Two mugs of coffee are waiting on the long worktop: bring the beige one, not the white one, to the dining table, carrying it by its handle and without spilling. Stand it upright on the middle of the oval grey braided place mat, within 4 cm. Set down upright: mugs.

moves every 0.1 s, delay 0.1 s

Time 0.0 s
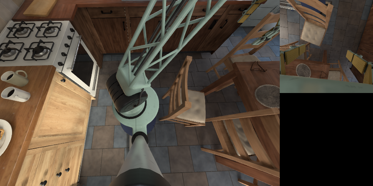C569 R657597383500600500497500600176e564459332 E408569

hold
E508496
E530486
E561470
E595454
E623440
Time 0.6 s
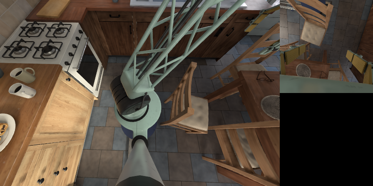C566 R671597366500600500507500600176e574460324 E414566

E643431
E651427
E647429
E631437
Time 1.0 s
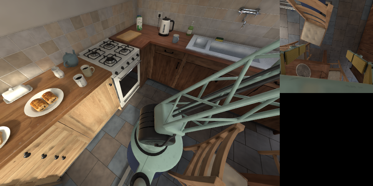C550 R714602250500600500559500581176e610464267 E446550

E605449
E572465
hold
hold
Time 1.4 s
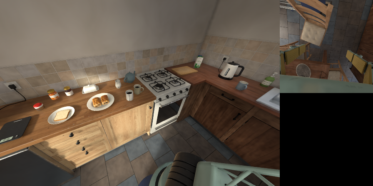C536 R695607138500600500591500541176e613469205 E476536

hold
hold
hold
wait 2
R501500509499500501500
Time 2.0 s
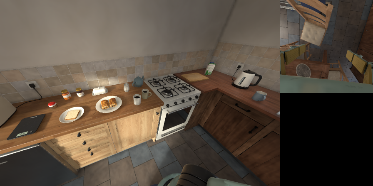C535 R691607131500600500593500537176e612470201 E478535

R503501520497500501500
R506501537494500502500
R506502550492499503500
R507501560491498503500
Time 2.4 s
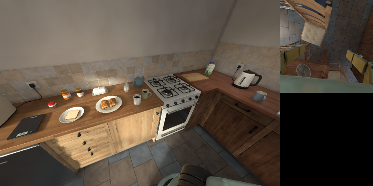C535 R693608140499600496593503537176e612467207 E478535

R506501564491498501500
R505501565491498500500
R504501565492497498500
R503501564493497497500
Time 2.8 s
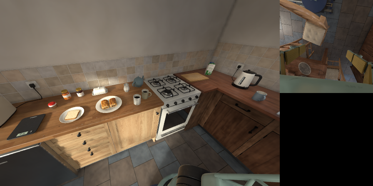C535 R695609166497598481592510538176e610460226 E478535

R501501564494497495500
R501501565495496494500
R500501565497495493496
R499502565498495493500
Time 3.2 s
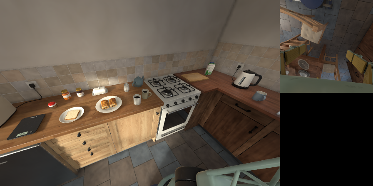C535 R696609197506595468590508542176e601454247 E478535

R497502564500494492488
R497503564502494492500
R495502564503494492492
R495504565504494492500
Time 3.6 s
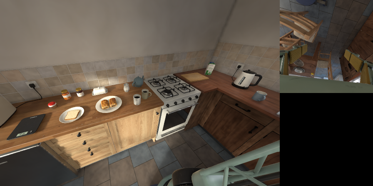C535 R695610225520592466587499549161e592450259 E478535

R492504564506493492492
R491504563508493492500
R490504563509493493492
R489506564510493494500
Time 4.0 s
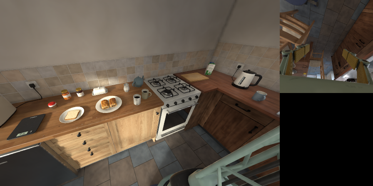C535 R693611249534590471582487556149e585448265 E478535

R487506563511493495492
R485506563511492496500
R483506564512492497493
R482506563513492499500
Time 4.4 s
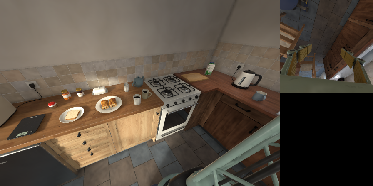C535 R688613276544588484575473561134e578446269 E478535

R480506561513492500492
R478507561513492500500
R477508562514492501493
R475508560514492502500
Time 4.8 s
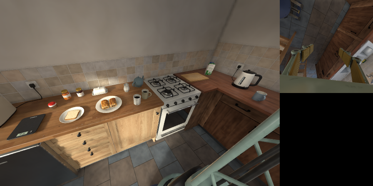C535 R678614306548588504567461563116e572446273 E478535

R474508560514492503493
R472508560514492504500
R472507558513492504493
R475507548511493505500
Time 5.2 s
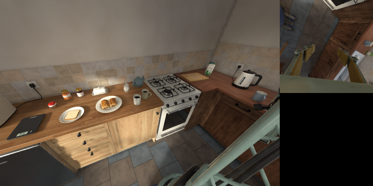C535 R668614329545587520563453563106e570445276 E478535

R479507539510494505500
R482506533509494505500
R479505537509494506493
R473503546510493507500
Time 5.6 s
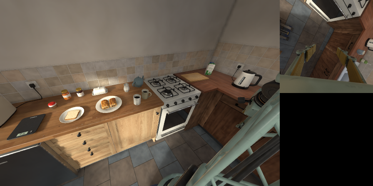C535 R657616349538586535560449561096e571446280 E478535

R469502553510492508493
R466500555510492509500
R465499554510492509493
R464499553510491510500
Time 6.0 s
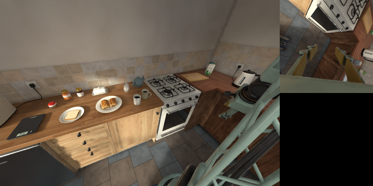C535 R643616371525584548560448561082e572447287 E478535

R463499553509491511493
R463498552509490512500
R461497551508490512493
R461498550507490513500
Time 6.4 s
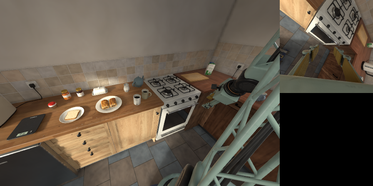C535 R628616390510582557560450562072e575449293 E478535

R459498550507490513493
R459499549506490514500
R458499548505490514494
R458499548504489514500
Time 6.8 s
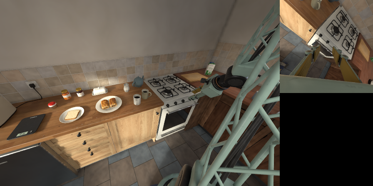C535 R609615411488578561560457567058e578453305 E478535

R457501548503489514500
R457502547503489514500
R456504546502488514500
R455506545501488515500
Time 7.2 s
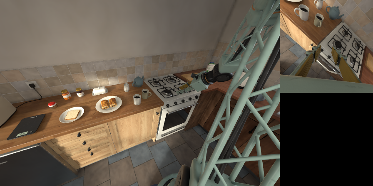C535 R587616433462573558556468577052e582462326 E478535

R455509544499488514500
R455511543498487514500
R454515543497486514500
R455520542496486514500
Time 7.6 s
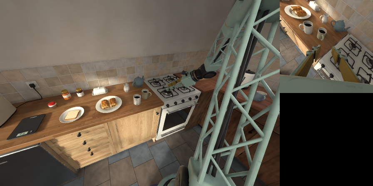C535 R569619449443568546547481586052e584471343 E478535

R457522537496486512500
R463524532495487510500
R472521524496490508500
R482516517498494506500
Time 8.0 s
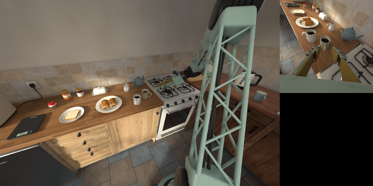C535 R548630465424561522527498596052e584494371 E478535

R492508509501498504500
R499503505
hold
R502500502501501501500
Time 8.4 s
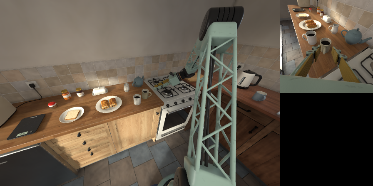C535 R544633468421558518522501597052e584498375 E478535

hold
R501500501
hold
hold
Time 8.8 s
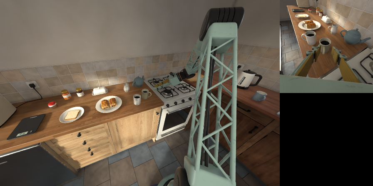C535 R545633468420557519523500597052e585499376 E478535

hold
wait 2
R498505500500500500497
R496511499500500500493
R493521498500501500500
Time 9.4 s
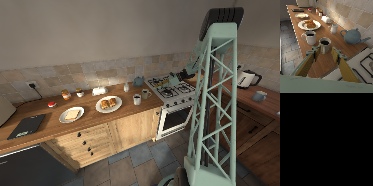C535 R544635468420557519523500597051e585500377 E478535

R490528497500501500490
R488529497
R488525499
R488518500
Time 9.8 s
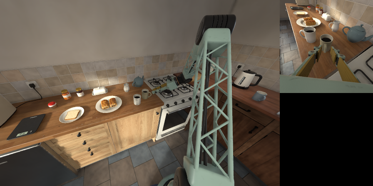C535 R540645467420557520524500597041e584504380 E478535

R488515502500501499495
R487512502
R488510502
R490509503
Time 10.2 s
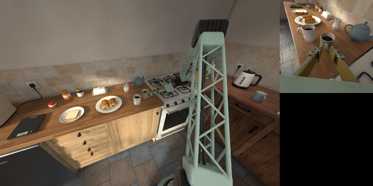C535 R534652468420557520524500597036e582507384 E478535

R492506502
hold
hold
R500500500
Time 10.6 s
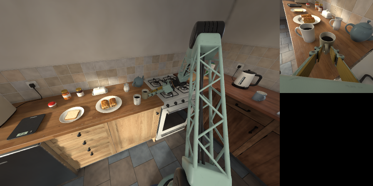C535 R532654468421557520525500597036e580509386 E478535

R500500500500500500464
hold
R500500500
hold
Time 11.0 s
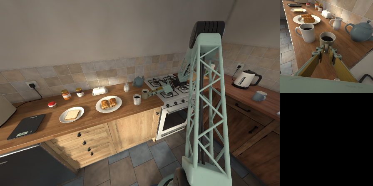C535 R532654468421558520525500597014e580509386 E478535

hold
hold
hold
R500499500
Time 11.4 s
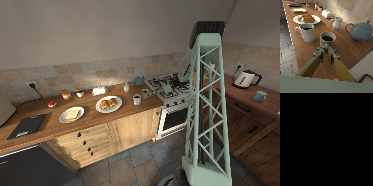C535 R532654468421557520524500597013e580509386 E478535

R500497500
R500494500
R500491500
R500490500
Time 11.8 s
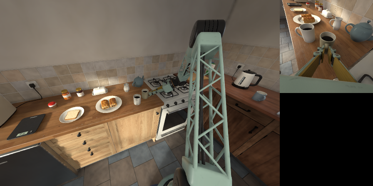C535 R532652468421559520524500597013e579508385 E478535

R500490500
R501490500
R501492500501500502500
R501495500
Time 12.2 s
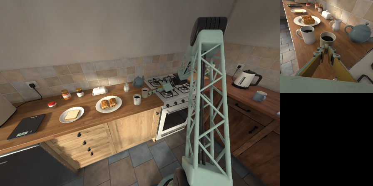C535 R532649468421559520525500597013e579505383 E478535

R500498500500500502500
R500498500500500502500
hold
hold
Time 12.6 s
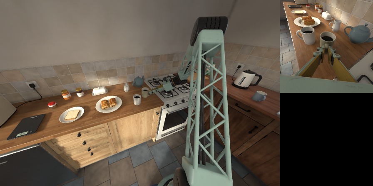C535 R532648468421558520525500597013e579505383 E478535

hold
R500496500
R500493499
R501487499
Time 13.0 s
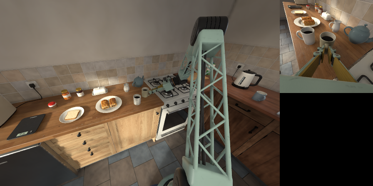C535 R532647468421558520525500597013e579505383 E478535

R501481500
R500474500
R500468500
R502463498500501502500
